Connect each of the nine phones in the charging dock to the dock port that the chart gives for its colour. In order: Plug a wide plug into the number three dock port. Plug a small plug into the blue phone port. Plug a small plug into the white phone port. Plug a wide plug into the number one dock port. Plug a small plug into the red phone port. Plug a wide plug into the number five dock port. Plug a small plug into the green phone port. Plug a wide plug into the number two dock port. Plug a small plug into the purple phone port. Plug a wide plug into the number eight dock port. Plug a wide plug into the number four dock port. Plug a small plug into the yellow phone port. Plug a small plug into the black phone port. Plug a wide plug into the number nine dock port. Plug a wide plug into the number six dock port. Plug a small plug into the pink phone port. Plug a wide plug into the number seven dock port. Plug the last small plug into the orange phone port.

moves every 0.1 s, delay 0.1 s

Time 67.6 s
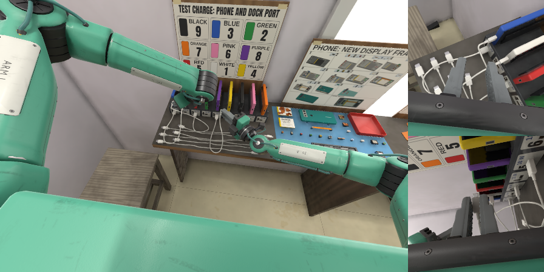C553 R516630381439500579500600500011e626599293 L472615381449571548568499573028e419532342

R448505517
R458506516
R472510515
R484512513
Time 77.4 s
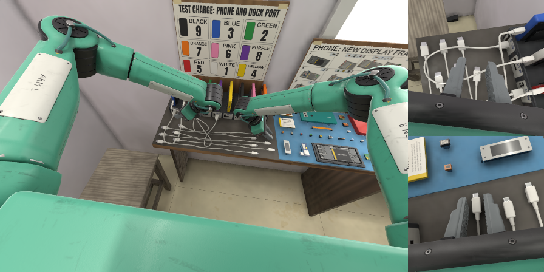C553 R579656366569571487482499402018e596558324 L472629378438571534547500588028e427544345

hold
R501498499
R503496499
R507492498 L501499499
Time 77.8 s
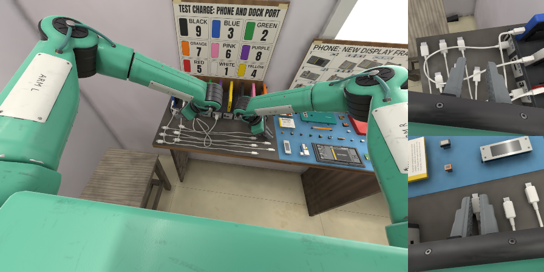C553 R579655366569571487482499402011e596558324 L472629377438571534547500588028e427544345

R512488497 L503499498
R520486495 L512500497
R528484494 L524500495
R535482493 L537500494
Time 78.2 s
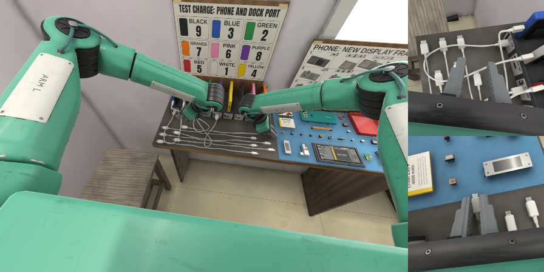C553 R585651365569571487482499402011e602555322 L475630377438571534547500588028e429544345

R539482492e535495482 L547501492
R540482492e534497481 L552501491
R540481492500500499500e529490481 L553502491
R539479492 L551503492
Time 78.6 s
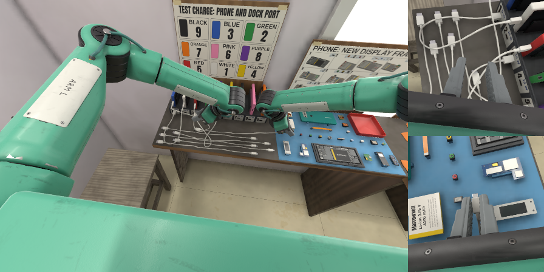C553 R600644362569571487482499402011e616550314 L493631375438571534547500588028e446548346

R539477492 L550503492
R538478492 L547509493
R538478492e526493476 L543515494
R534480492e526502476 L536521496
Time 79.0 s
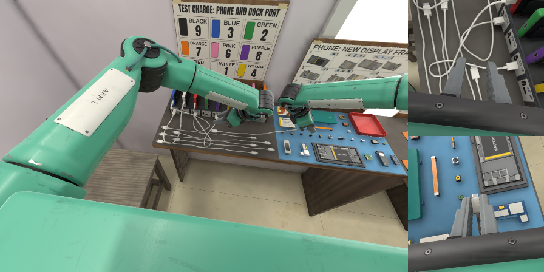C553 R618635359569571487482500402011e628543305 L516633372438571533547500588028e466554343

R529483494e519500481 L531524498
R520488495 L524525500
R509492497 L516524502
L508518504
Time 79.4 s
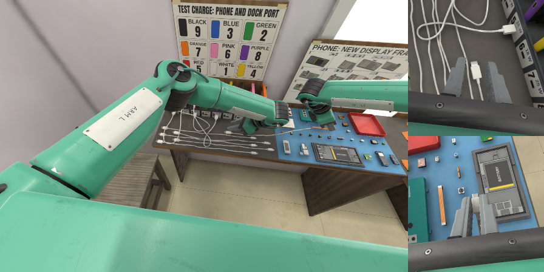C553 R631628357569571487482499402011e636542296 L530643371438571533547500588028e481564336

R499498499 L503512503
L499505502
L499501500
R499498499
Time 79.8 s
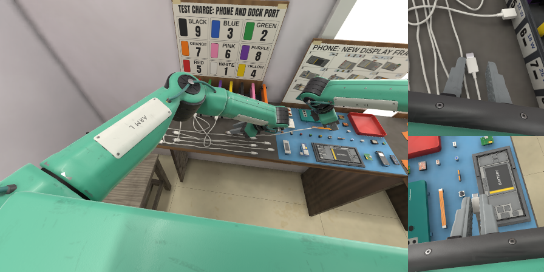C553 R632628356569571487482499402011e637542295 L533649372438571534547499588028e485569334

L499499499
hold
L498499499499500500500
hold
L499499499
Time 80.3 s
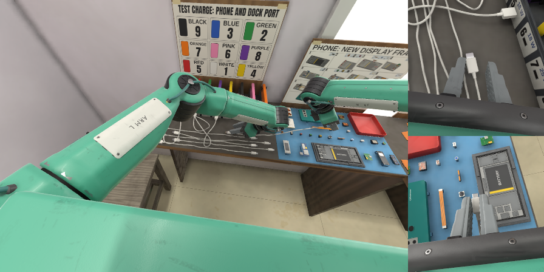C553 R632628356569571487482499402011e637542295 L533649373438571533548500588028e485569334

hold
hold
R498499500
hold
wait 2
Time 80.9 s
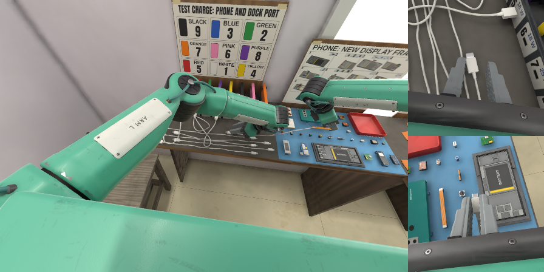C553 R631628357569571487482499402011e637542295 L533649373438571533548500588028e485569334

L495503501
L491507502501501500500
L492510502
L495510501
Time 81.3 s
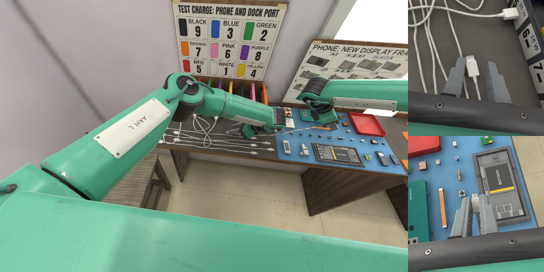C553 R631628357569571487482499402011e637542295 L531652373438571534548500588028e484570334

L497508500
L498506499
hold
L499501499
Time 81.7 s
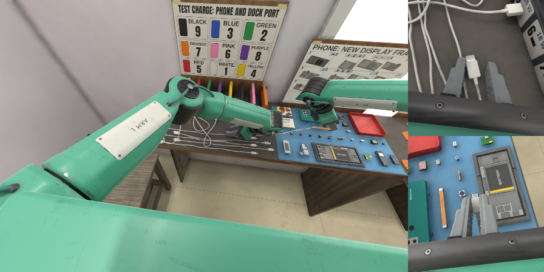C553 R631628357569571487482499402011e637542295 L530655374438571534548500588028e484572334

hold
hold
L499501499500500499472
hold
hold
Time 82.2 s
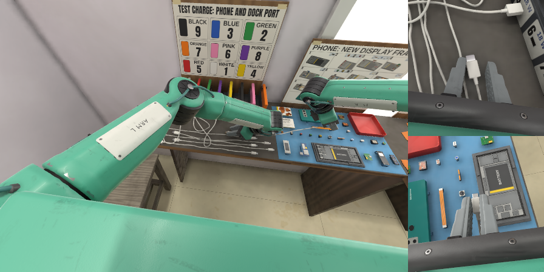C553 R631628357569571487482499402011e637542295 L530655374438571534548500588017e485572334

hold
R498499499 L499500500
R493498499501498504500 L499497499
R485498499501495509500 L499492498500501499500
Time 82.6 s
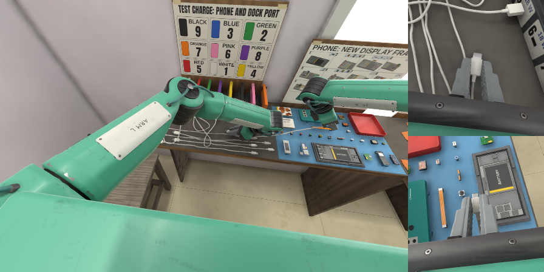C553 R631628357569571487482499402011e637542296 L530655374438571534548500588015e484572334

R471498499501489518500 L497483496500504499500
R459498499501484527500 L493475494500508500500
R450498500503480533500 L488469493500512500500
R447499502504478535500 L483466493500515500500
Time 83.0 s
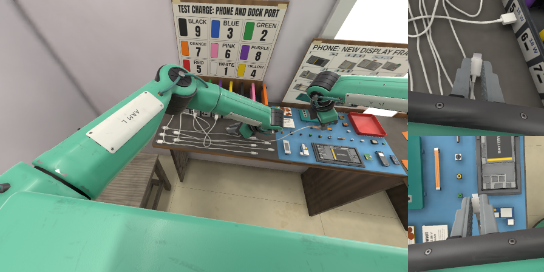C553 R617627357544590499501498400011e642541289 L529647372442571540556499583015e480566337

R444499503505476535500 L479466494500517500500
R444499503508475534500e513513480 L475470496500518500500
R445499503510474531500e511517483 L469477499500518501500
R445498504512473529500e508522488 L462484502500518501500
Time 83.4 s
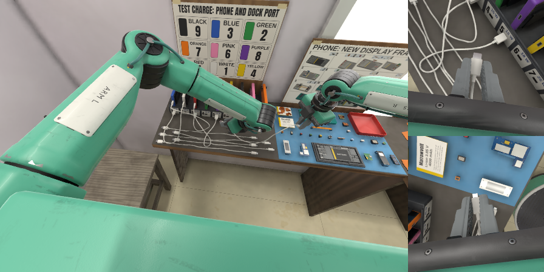C553 R594627358493599515534516407011e649545278 L519634370455571554576499565015e465549343

R444500506514473527500e504524495 L456489504500518500500
R445500509517474526500e499527502 L453492506500518500500
R446500512518477524500 L452493507500518500500
R447500514519480522500 L452494506500517500500
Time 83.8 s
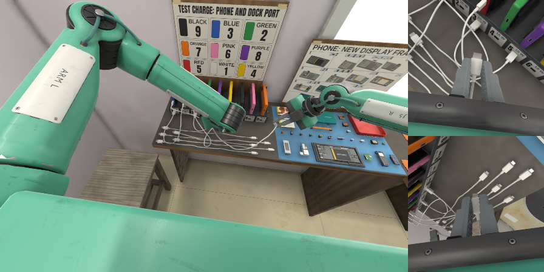C553 R570627361448582522553552433011e652555276 L500629372471571564591500541015e443538345

R447501514520485520500 L453494506500517500500
R446501514520490520500 L453494507500518501500e429498487
R446501514520495519500 L455494511500518500500e422511482
R446501514519501517500 L460495517500517500500e421521476
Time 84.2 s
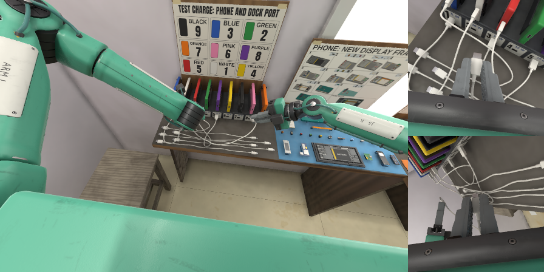C553 R547628368422555529543582463011e647572280 L480627375489571569599500515015e415532341

R446501514518507516500 L469499528500517500500e437523476
R446502513517512515500 L477504537501516500500e452524479
R447501514515517514500 L486512535501512500500e476521489
R447502514514520513500 L494523527500507500500
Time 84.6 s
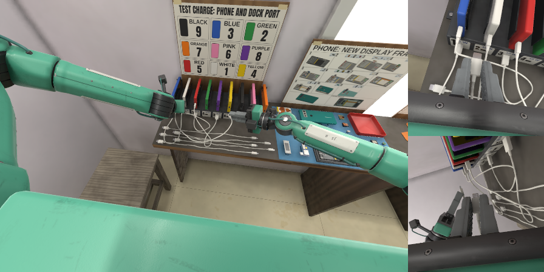C553 R525628374417526550520596482011e638592284 L468628388506571570600500491015e388542331

R449500513513522511500 L499531517500503500500
R456499510511521508500 L502535509
R468500506508516505500 L505533504
R479501503505511503500 L509528502
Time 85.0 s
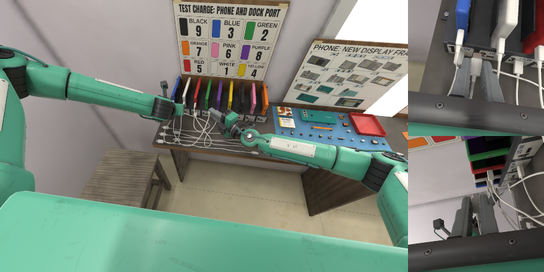C553 R504628379434504575502600497011e623601295 L468642395509571570599500486015e388550332

R491500501 L513520501
R497500499501502500500 L516514500
L513508499
L509504499
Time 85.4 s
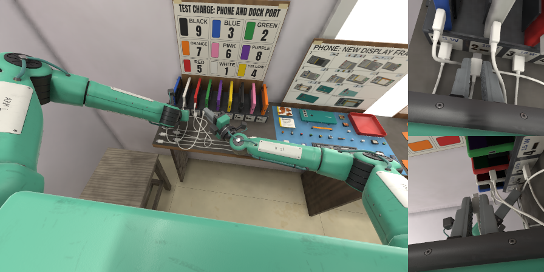C553 R501628380440500580500600500011e616605298 L473651396510571569599500486015e394557336

hold
L502499499500501500500
hold
hold
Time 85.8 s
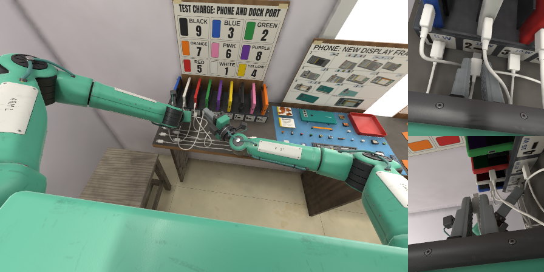C553 R501628380440500580500600500011e615605298 L475651396510571569599500486015e396558336

hold
hold
R501499499
R502499500
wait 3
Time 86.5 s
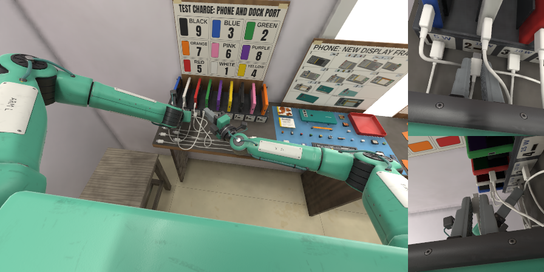C553 R501628381440500580500600500011e616605298 L475651396510571569599500486015e396558336

hold
L500500501
L500500502500499500500
L501499503
L501499504
L501499505e506496503
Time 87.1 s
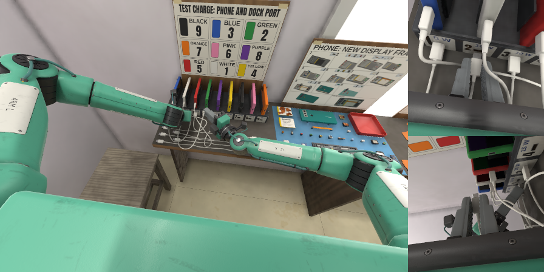C553 R501628381440500580500600500011e616605298 L475651397510571569599500486015e396559337

L501499504e506497503
L501499504
L500499506
L500498508
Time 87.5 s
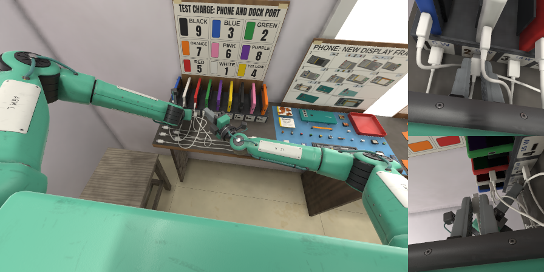C553 R501628381440500580500600500011e616605298 L475651399509572569599500486015e398557338

L500498509
L500498509
L499498509
L499498512
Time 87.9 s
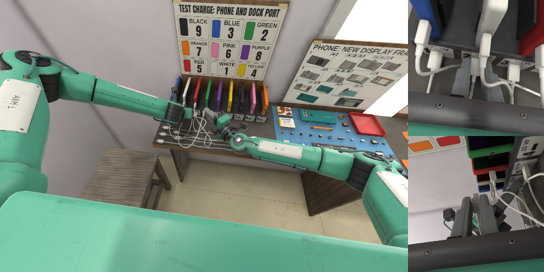C553 R501628381440500580500600500011e616605299 L475651401510572568599500486015e398557338

L499498514
L498498516
L498498518
L498497518
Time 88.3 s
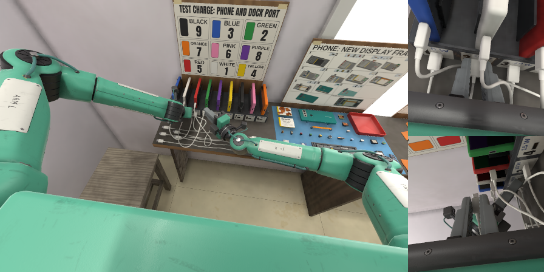C553 R501628382440500580500600500011e616605299 L475651402510573567599499486015e399557339

L500500500500500500500
hold
hold
L500500501
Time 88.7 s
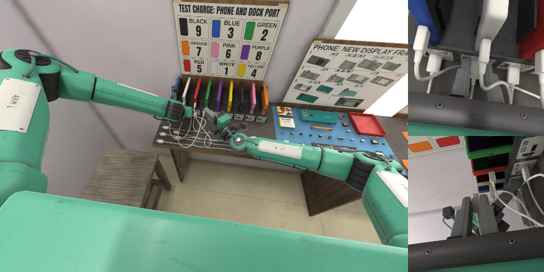C553 R501628381440500580500600500011e616605298 L475651401510573567599499486015e399557338

hold
hold
L500499499
hold
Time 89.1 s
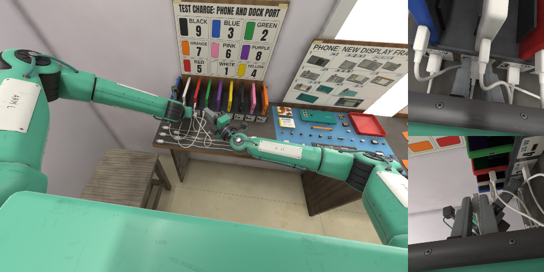C553 R501628381440500580500600500011e616605298 L475651401510573567599499486015e399557338

hold
hold
L500499499500500500513
hold
hold
